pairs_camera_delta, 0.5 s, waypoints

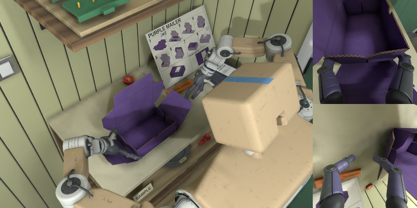R 160 -30 1360, -43 75 50, -63 15 -77, 42, tips 0 -31 146, 0 27 146. L -123 170 1227, 59 5 81, 64 58 -50, 126, tips 0 85 140, 0 -78 143. Base. Camera 1053, 0 -67 -74

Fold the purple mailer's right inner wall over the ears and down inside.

R: position x=-50 y=+10 z=-52 rotation rx=+0.8 ry=+0.7 rz=-0.8 grip=+6 thumb thumb_x=+0 thumb_y=+0 thumb_z=+0 index index_x=+0 index_y=+6 index_z=+2 | L: position x=+1 y=+2 z=+1 rotation rx=-0.6 ry=+0.7 rz=-0.6 thumb thumb_x=+0 thumb_y=-20 thumb_z=+8 index index_x=+0 index_y=+29 index_z=+8 | base forward=+1 left=+0 turn_left=+0.0
